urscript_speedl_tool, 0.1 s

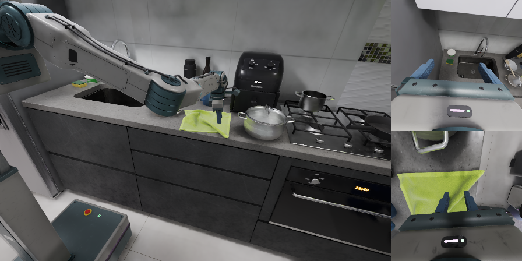R 136 434 832, 18 98 10, -16 13 -98, 37. L -958 -156 1101, 22 58 79, 96 1 -27, 110. Camera 1411, 2 52 85, 100 -3 0

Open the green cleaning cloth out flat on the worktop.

speedl(in_tool([-0.059, -0.070, -0.018, 0.06, -0.03, -0.68]), a=5) # right
rq_move(170) # right
speedl(in_tool([0.001, -0.003, 0.004, 0.00, 0.00, 0.00]), a=5) # left
rq_move(0) # left
